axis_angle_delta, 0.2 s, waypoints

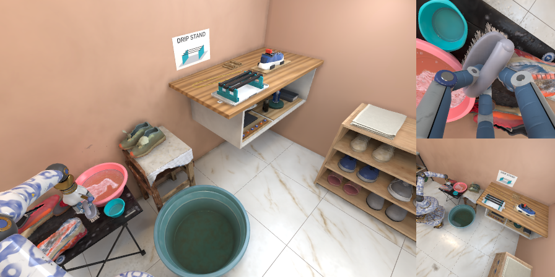R 424 390 598, 1 1 -100, -76 65 -1, 0, tips 0 -7 146, 5 2 145, -5 2 146. Base. Camera 32 -282 1409, 75 15 -64, 16 -99 -5

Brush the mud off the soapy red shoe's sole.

position: -0.5 0.5 1.8; rotation: -0.02 0.05 -1.00 10.0; gripper: 3.1; thumb: 0.0 2.3 -1.6; index: -2.8 -1.5 -2.5; middle: 3.0 -1.7 -2.8
